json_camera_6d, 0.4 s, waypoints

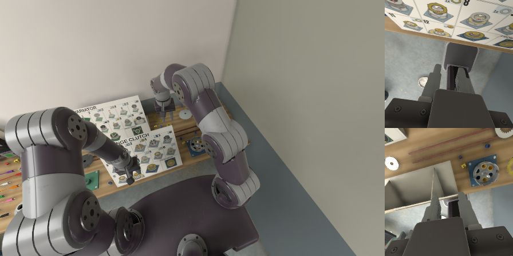R -136 -54 755, 0 58 82, 96 -21 15, 34. L -294 230 703, 0 58 82, 94 -28 19, 29. Base. Camera 1754, 0 -57 -82
{"right": {"position": [-0.136, -0.054, 0.755], "rotation": [-0.263, -0.788, 0.556, 0.965, -0.213, 0.155], "gripper": 0.034}, "left": {"position": [-0.294, 0.230, 0.703], "rotation": [-0.338, -0.767, 0.546, 0.941, -0.276, 0.195], "gripper": 0.029}, "base": [0.000, 0.000, 0.000]}

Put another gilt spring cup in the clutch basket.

{"right": {"position": [-0.137, -0.054, 0.754], "rotation": [-0.263, -0.788, 0.556, 0.965, -0.213, 0.155], "gripper": 0.034}, "left": {"position": [-0.295, 0.230, 0.703], "rotation": [-0.338, -0.767, 0.546, 0.941, -0.276, 0.194], "gripper": 0.029}, "base": [0.034, 0.091, 0.003]}
